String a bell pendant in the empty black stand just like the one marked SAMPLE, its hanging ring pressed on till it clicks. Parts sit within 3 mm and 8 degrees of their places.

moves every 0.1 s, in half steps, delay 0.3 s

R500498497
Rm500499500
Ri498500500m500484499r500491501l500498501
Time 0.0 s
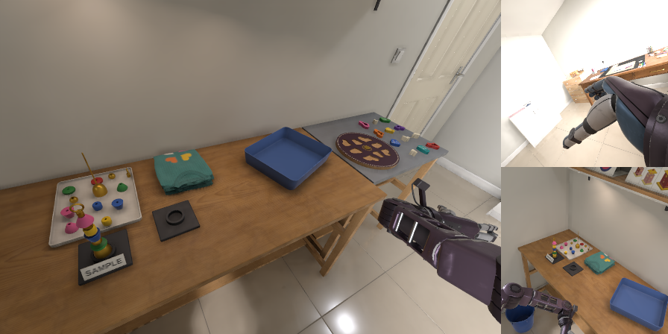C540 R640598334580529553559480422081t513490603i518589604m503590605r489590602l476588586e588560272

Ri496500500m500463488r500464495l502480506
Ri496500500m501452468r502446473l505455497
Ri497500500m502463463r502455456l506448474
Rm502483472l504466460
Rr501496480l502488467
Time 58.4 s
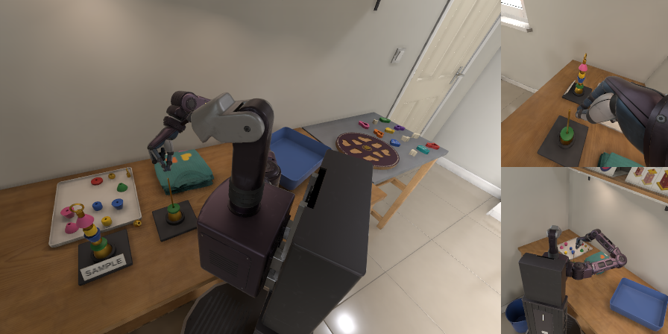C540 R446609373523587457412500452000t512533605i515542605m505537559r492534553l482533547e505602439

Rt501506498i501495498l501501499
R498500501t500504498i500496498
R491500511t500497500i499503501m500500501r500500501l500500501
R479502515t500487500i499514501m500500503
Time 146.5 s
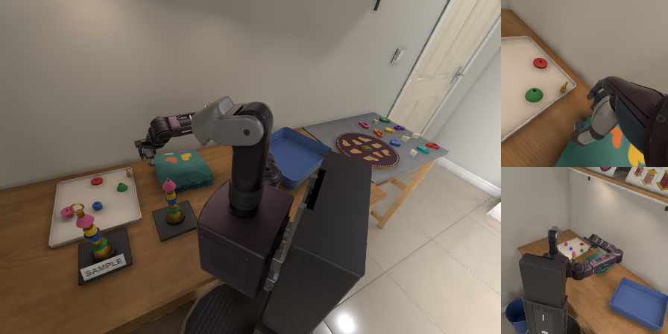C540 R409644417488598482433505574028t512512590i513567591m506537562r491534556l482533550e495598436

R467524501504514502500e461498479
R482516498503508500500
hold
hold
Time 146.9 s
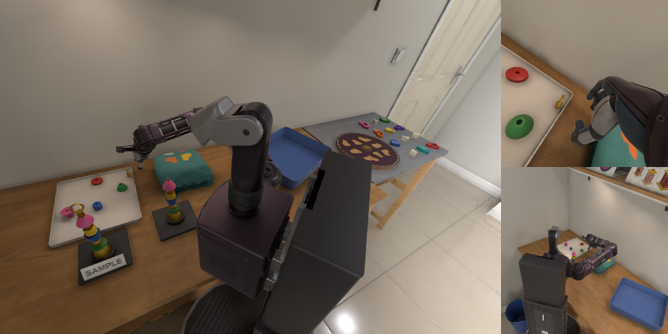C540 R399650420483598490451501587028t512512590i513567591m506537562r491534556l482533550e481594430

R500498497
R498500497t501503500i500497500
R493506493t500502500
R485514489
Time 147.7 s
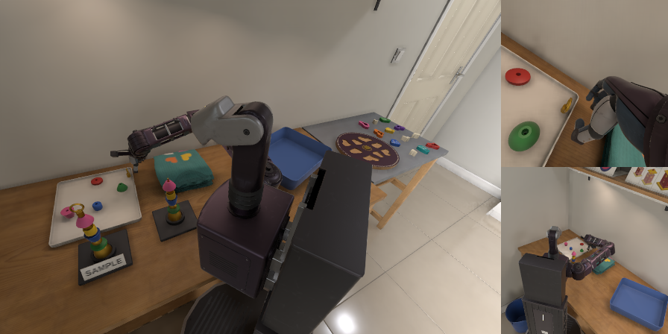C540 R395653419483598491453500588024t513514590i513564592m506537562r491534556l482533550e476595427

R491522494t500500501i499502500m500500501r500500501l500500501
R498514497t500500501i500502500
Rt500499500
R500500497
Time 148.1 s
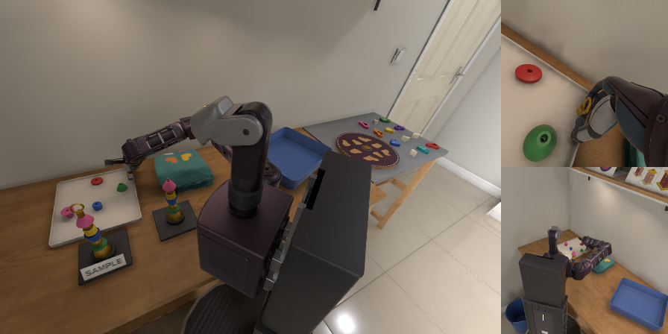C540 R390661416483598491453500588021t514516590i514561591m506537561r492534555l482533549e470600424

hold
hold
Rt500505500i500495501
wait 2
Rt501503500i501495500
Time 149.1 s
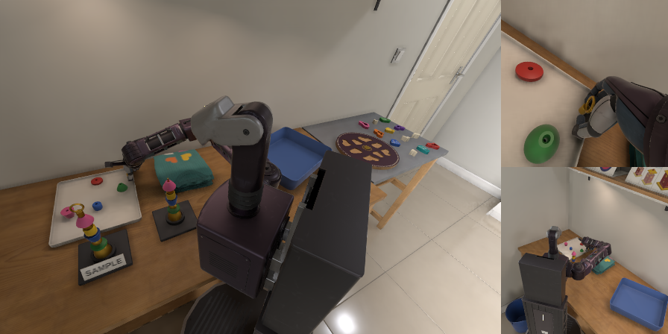C540 R390662416483598491453500588015t514520591i514558592m506537562r492534556l482533550e470601424

Rt500504500i501494500
Rt500504500i501494500
Rt500504499i501494499
Rt500501499i500498498
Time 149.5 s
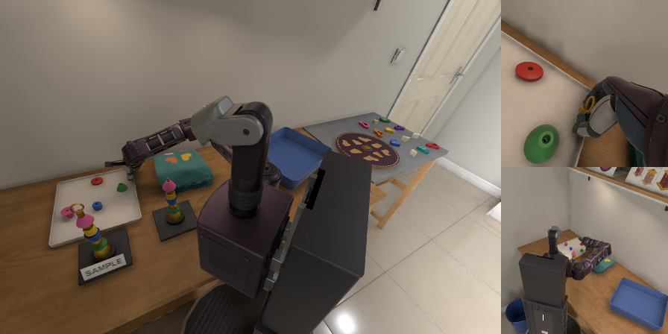C540 R390662416483598491453500588008t514523591i515551592m506537562r492534556l482533550e470601424

Rt501503497i501496496m500500498r500500498l501500498
Rt501505497i501495496m500500497
Rr500500497
Rt500505498i501493497m500500497l501500498
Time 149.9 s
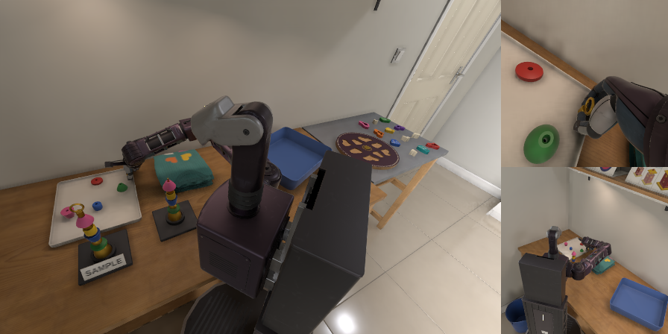C540 R390662416483598491453500588005t514524591i515547593m506537562r492534556l482533550e470601424

Rr500500498
Rm500500497r500500498l500500498
Rr500500498l500500498
R500498497
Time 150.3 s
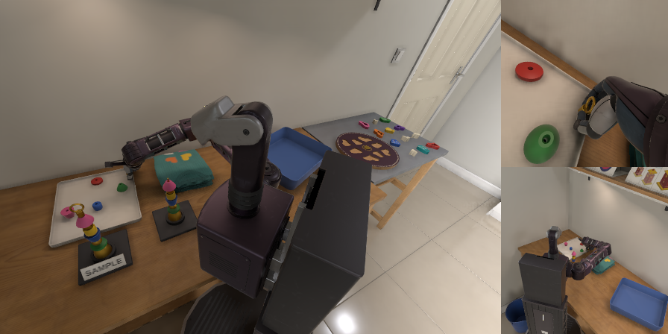C540 R390662416483598491453500588004t515526590i515547592m506537559r492534553l483533548e470601424

R500492497m500500498r500500498l500500498
R500486497
R500476497e503484500
R498470497m500501498r500501498l500501499e502480499
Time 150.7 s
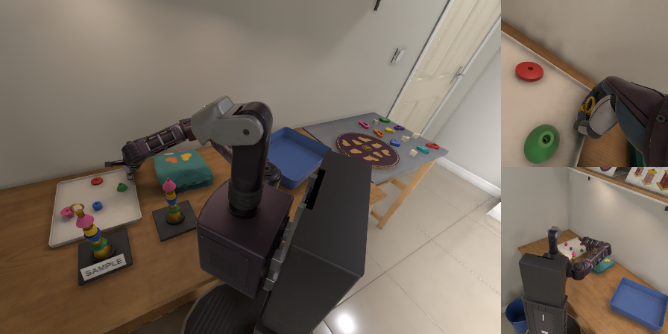C540 R390662416483598491453500588004t515526590i515547592m506537556r492533551l482533546e470601424

R498472497e502484499
R499478496e502486499
R500486497e503492500
hold
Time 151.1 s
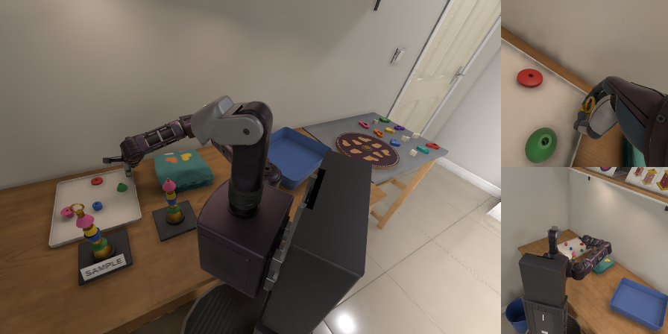C540 R389657416483598491453500588004t515526590i515547592m506538554r492534549l482534544e470598424

Rr499501499l500501499
hold
R503498498
R508488494
R513476491
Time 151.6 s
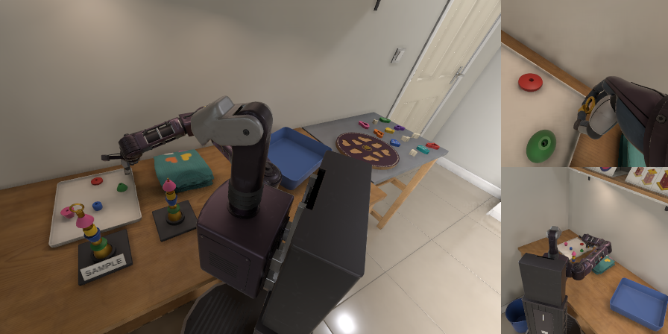C540 R389655416483598491453500588004t515526590i515547592m506538553r492535547l482535543e470596424

R523458484500498500500e518458505
R534442479500492500500e527446508
R542426473500480500500e544452518
R545420471499466498500e555460522
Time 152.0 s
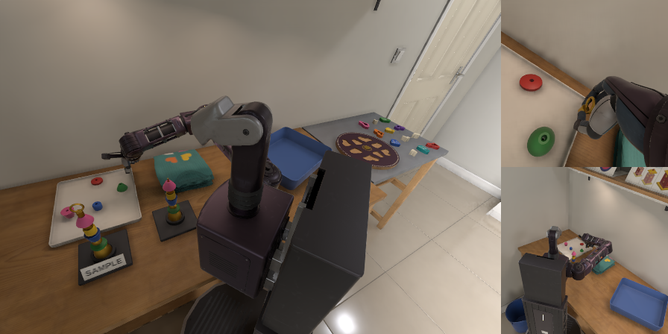C540 R391652415483598491453500588004t515526590i515547592m506538553r491535547l482535543e471595424

R548418471499456498500e566460524
R550420470500450500500
R552418466500448500500
R555420464500450500500
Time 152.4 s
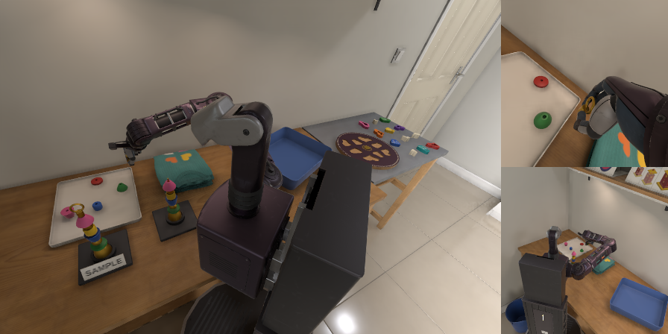C540 R400637410485598488438500578004t515526590i515547592m506538553r491535547l482535543e480585427

R558426461499450498500
R562432459499448498500
R568440457499448498500
R573450454500448500500
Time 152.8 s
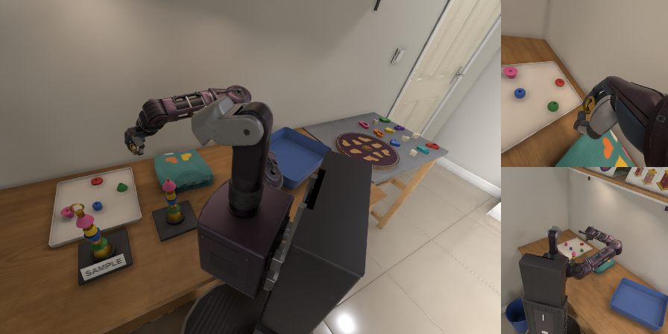C540 R411620403489598484414499552004t515526590i515547592m506538553r491535547l482535543e494579431

R577468450500448500500e550504509
R580486446499450498500
R577498443499450498500
R572506439499452498500
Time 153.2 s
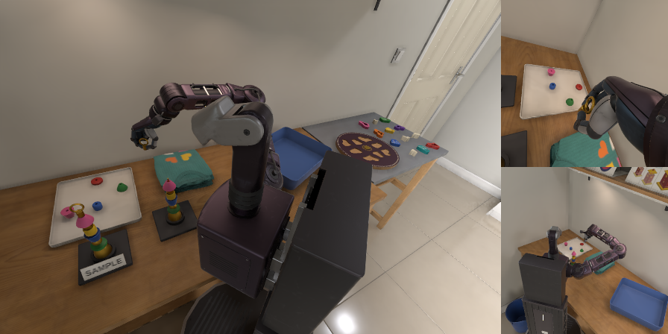C540 R426609393496598481401499517004t515526590i515547592m506538553r491535547l482535543e505579434

R561510440499460498500
R546512441499470498500
R529512450499482498500
R515510462500490500500
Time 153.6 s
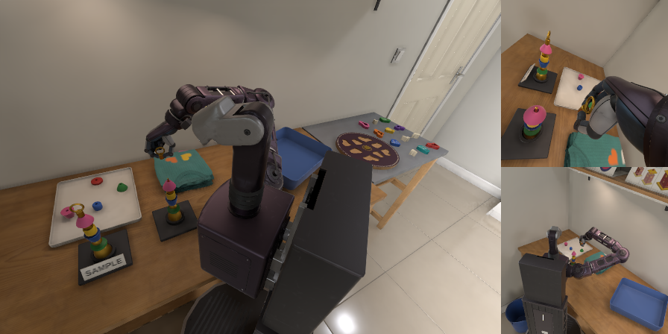C540 R442609382503598481401500483004t515526590i515547592m506538553r491535547l482535543e513581436

R507506478
R501504492499498498500
hold
R499500498
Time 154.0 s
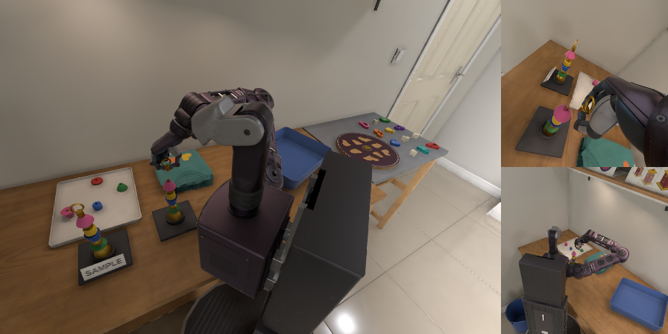C540 R447611373505598482404500471004t515526590i515547592m506538553r491535547l482535543e513581436

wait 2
R499498496
R501500492
R502500489
R502500486501502502500
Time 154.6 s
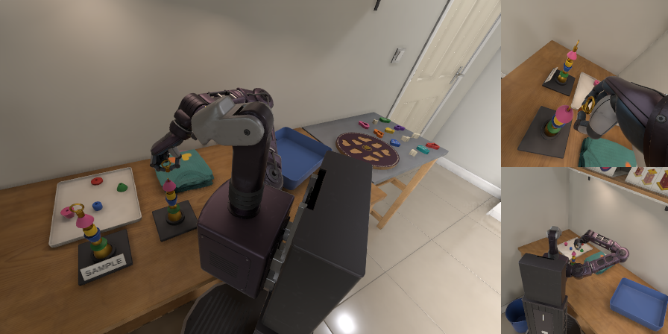C540 R447611372506598481404500471004t515526590i515547592m506538553r491535547l482535543e512581436

R502498486
R502500486
R502500489
R502500489500502500500
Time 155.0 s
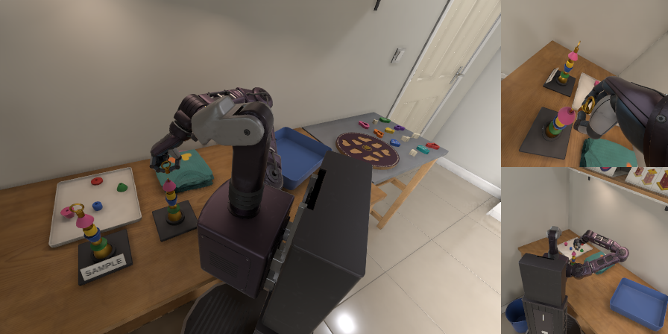C540 R448612371505598482404500471004t515526590i515547592m506538553r491535547l482535543e512581435

R502502489
R502504489
R501508492
R500510497500502500500
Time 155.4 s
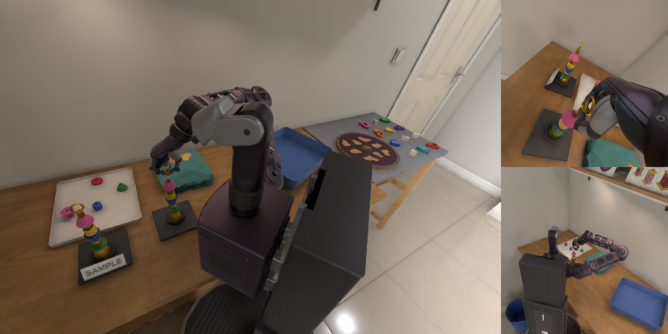C540 R448612368505598482404500472004t515526590i515547592m506538553r491535547l482535543e511579435

R499510498
R500510497
R500510497
R499510498500502500500
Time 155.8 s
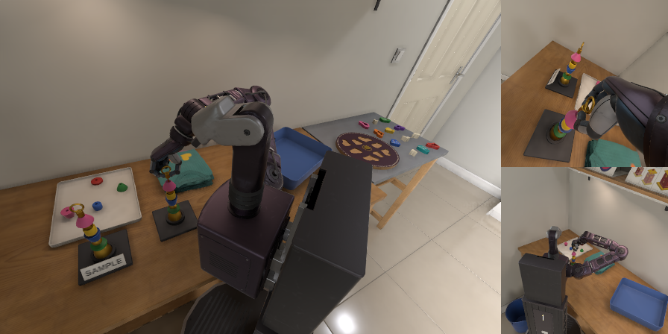C540 R448613367505598482404500473004t515526590i515547592m506538553r491535547l482535543e510579435

R499510498
R500510497
R500508497
hold
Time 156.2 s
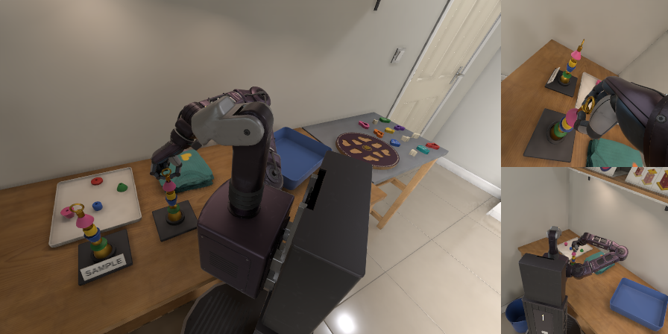C540 R448615367504598481403499474004t515526590i515547592m506538553r491535547l482535543e510580435

R499498498
hold
hold
hold
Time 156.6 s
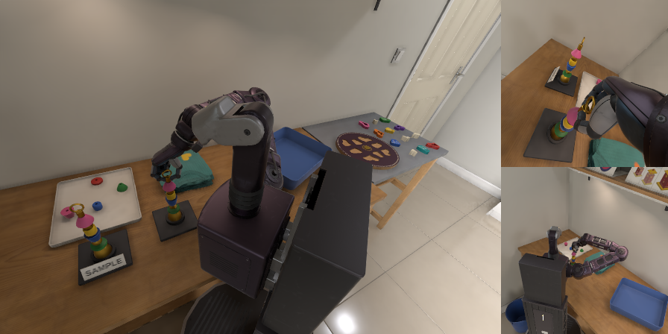C540 R448617367504598481403499474004t515526590i515547592m506538553r491535547l482535543e510581435

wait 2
Rt500503499i501496498r500501500
Rt500501500i500499500r500501500
Rt500498500i500502500r500499500
Rt500496500i500504500r500499500
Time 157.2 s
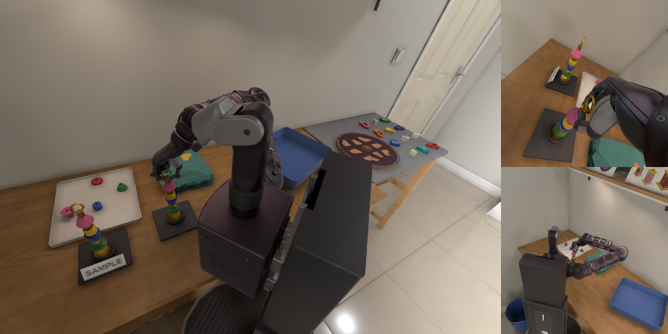C540 R448616367504598481403499474004t515526590i515547592m506538553r491535547l482535543e510581435

Rt499491500i498512499m500499502r500499501l500500501
Rt498487500i498516499m500499505r500498502l500499503
Rt499493500i498512499r500499505l501497504
Rm500500505l501498504
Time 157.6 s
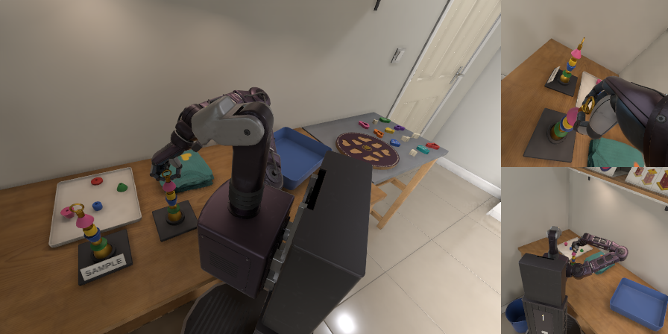C540 R448616367504598481403499474007t515524590i515549592m506538553r491535547l482535543e510581435

Ri500501500m500500505l500500502
Rt500501500r500500502l500500501
Rr500500502l500500501
Rl501499502
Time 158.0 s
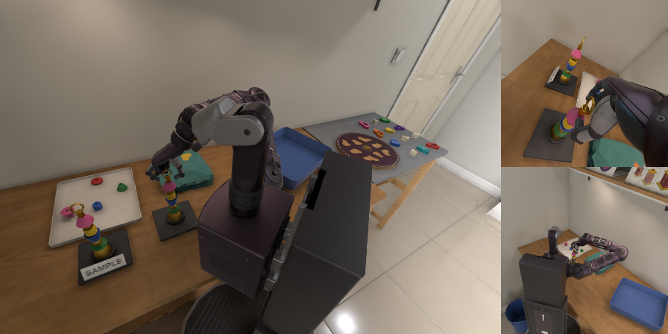C540 R448616367504598481403499474024t513514591i513564591m506537558r491533551l482533547e510581435

Rr500500502l500500501
Rl500500502
hold
hold
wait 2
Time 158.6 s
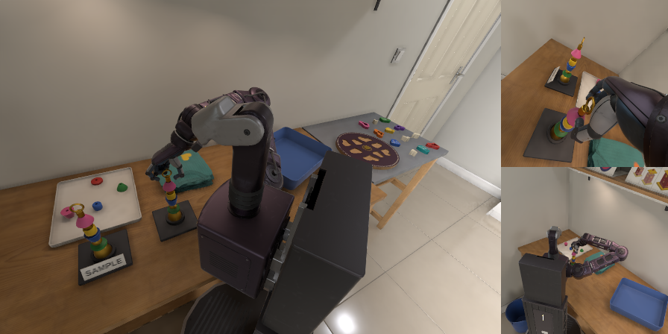C540 R448616367504598481403499474023t513515591i513564591m506537562r491533555l482533550e510581435

R499502498
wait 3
R502492499
R503482498
R502470499
R502462499
